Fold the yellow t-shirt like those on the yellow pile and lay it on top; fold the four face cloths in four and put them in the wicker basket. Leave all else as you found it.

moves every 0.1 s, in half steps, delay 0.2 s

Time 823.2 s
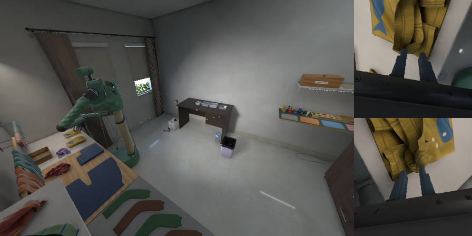C528 R036761684471580447452440436027e164730770 L066761665459581458549558565024e121683571

R515490510515500490500 L510486510516500488505
R512486511515500490500 L510482508517500489500
R510482510515498490500 L509478505517500489503
R510480508513498489503 L505476503516500488500
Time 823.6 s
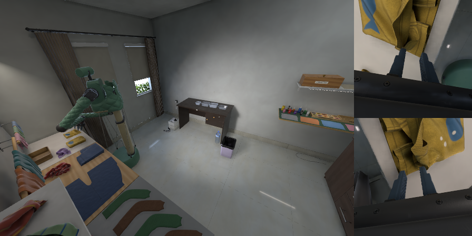C528 R039760686477586455448450431027e162729772 L068759667465588467552548570029e122683569

R510480503513500489506e465500490 L502476501516500488503
R504476500515500490500e459500482 L497476496516500488500
R499474497515500490504 L494474490516500488504
R495470493515500490500 L491472488515500490500
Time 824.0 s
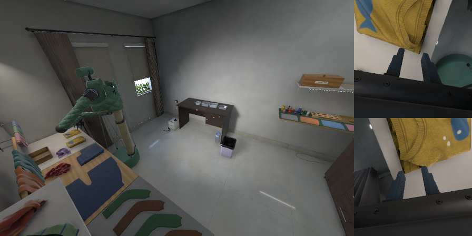C528 R040756687484592464445462426033e155729771 L068754668474594478556533576035e125682563

R492468486512500491504 L490472485514500492503
R490466485511500492500 L488472484512500491500
R489466483511500492500 L487472482511500492500
R489468483508500493500 L487474482510500494500e500484479
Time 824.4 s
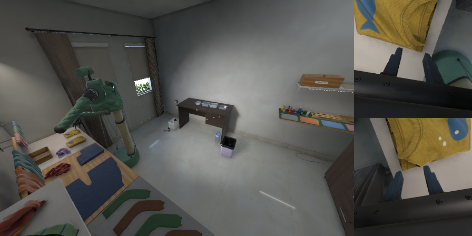C528 R038750685491596473443473423041e145728769 L065749665481597488558521578042e127680558

R491472484507500495500 L488476484510500494500
R494482490
R500492496501500498503 L502494496501500498503
hold
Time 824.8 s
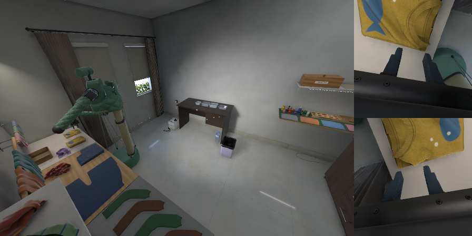C528 R036745682494597478442479422041e138728766 L063745662485599494559514580042e127678554

R503496499500500500500
hold
hold
R503498499
